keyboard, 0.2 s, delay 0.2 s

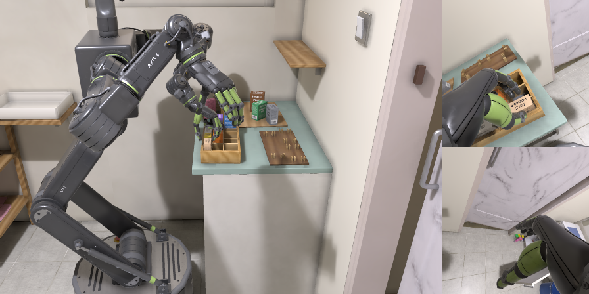R -5 365 904, 0 100 -1, 87 0 -49, 96, tips 15 -12 123, 21 106 124, 4 106 125, -13 107 122, -28 104 102. L -51 616 1302, 3 97 -25, -100 4 5, 33, tips 16 -22 125, 23 -71 126, 6 -71 125, -10 -40 66, -22 -39 59. Base. Camera 708, 0 45 89, 100 0 0

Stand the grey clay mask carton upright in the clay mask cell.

L> d12 r8 w5 z15 thumb -1 8 0 index 0 -8 0 middle 0 -8 0
